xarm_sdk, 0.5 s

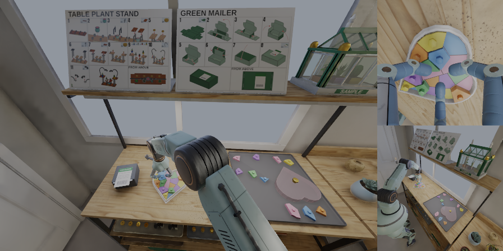R 484 393 53, 1 -1 -100, 64 -76 1, 31, tips 0 -23 132, 21 12 132, -20 12 132. Base. Camera 57 216 722, 81 5 -58, 6 -100 0
arm.set_servo_cartesian([483.9, 393.3, 53.1, 179.6, 0.0, 40.1])
arm.set_gripper_position(184)
arm.move_thumb(0.0, -23.2, 131.9)
arm.move_index(20.5, 11.8, 132.2)
arm.move_middle(-20.1, 11.9, 132.2)
base.move(0.0, 0.0, 0.0)

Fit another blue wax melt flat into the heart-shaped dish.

arm.set_servo_cartesian([459.1, 259.0, 70.8, 179.6, 0.6, 26.8])
arm.set_gripper_position(195)
arm.move_thumb(0.0, -23.4, 131.9)
arm.move_index(21.2, 12.4, 132.2)
arm.move_middle(-20.7, 12.6, 132.2)
base.move(0.0, -0.2, 0.0)
